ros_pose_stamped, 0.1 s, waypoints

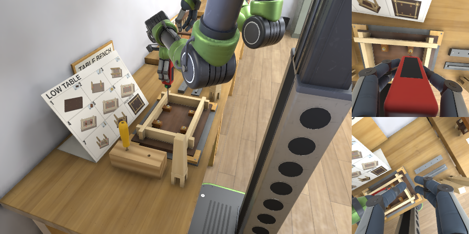R 357 -351 1119, 29 -11 -95, -43 -90 -3, 16, tips 0 -17 146, 12 17 147, -12 16 147. L 370 -181 964, 0 1 -100, -1 -100 -1, 36, tips 0 26 144, 12 -27 146, -12 -27 146. Base. Camera 56 622 1413, 26 -75 -61, -95 -33 0
right_pose: {position: {x: 0.3571, y: -0.3508, z: 1.1193}, orientation: {x: 0.963, y: -0.220, z: 0.157, w: 0.019}}
right_gripper: {position: 0.0160}
right_thumb: {thumb_x: 0.0000, thumb_y: -0.0170, thumb_z: 0.1458}
right_index: {index_x: 0.0115, index_y: 0.0165, index_z: 0.1472}
right_middle: {middle_x: -0.0115, middle_y: 0.0157, middle_z: 0.1466}
left_pose: {position: {x: 0.3697, y: -0.1807, z: 0.9642}, orientation: {x: -1.000, y: 0.006, z: 0.001, w: 0.006}}
left_gripper: {position: 0.0358}
left_thumb: {thumb_x: 0.0000, thumb_y: 0.0263, thumb_z: 0.1442}
left_index: {index_x: 0.0115, index_y: -0.0266, index_z: 0.1455}
left_middle: {middle_x: -0.0115, middle_y: -0.0266, middle_z: 0.1456}
base: {forward: 0.0000, left: 0.0000, turn_left: 0.000}

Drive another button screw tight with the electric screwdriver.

right_pose: {position: {x: 0.3579, y: -0.3512, z: 1.1189}, orientation: {x: 0.963, y: -0.222, z: 0.150, w: 0.019}}
right_gripper: {position: 0.0157}
right_thumb: {thumb_x: 0.0000, thumb_y: -0.0171, thumb_z: 0.1458}
right_index: {index_x: 0.0115, index_y: 0.0162, index_z: 0.1471}
right_middle: {middle_x: -0.0115, middle_y: 0.0160, middle_z: 0.1467}
left_pose: {position: {x: 0.3688, y: -0.1823, z: 0.9610}, orientation: {x: -1.000, y: 0.006, z: 0.001, w: 0.006}}
left_gripper: {position: 0.0209}
left_thumb: {thumb_x: 0.0000, thumb_y: 0.0036, thumb_z: 0.1361}
left_index: {index_x: 0.0115, index_y: -0.0063, index_z: 0.1391}
left_middle: {middle_x: -0.0115, middle_y: -0.0064, middle_z: 0.1401}
base: {forward: 0.0003, left: -0.0005, turn_left: 0.000}
